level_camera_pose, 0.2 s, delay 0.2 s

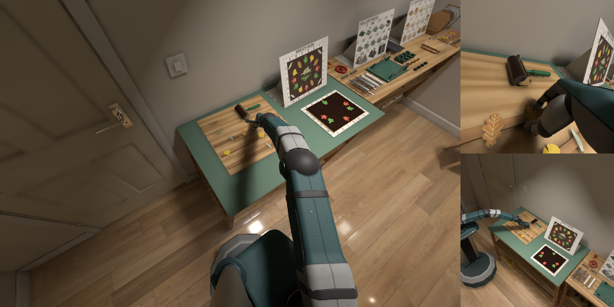R 142 764 626, -24 97 7, 28 0 96, 17, tips 15 24 125, 15 67 126, 6 44 74. Base. Head 58 60. Camera 788, 0 87 50, 100 0 0
R535691406476597507528500596017t500500500i500500500m500500500 B500500500 E500500

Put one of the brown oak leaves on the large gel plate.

R535690406476597507528500596015t500501500i500499500m500500498
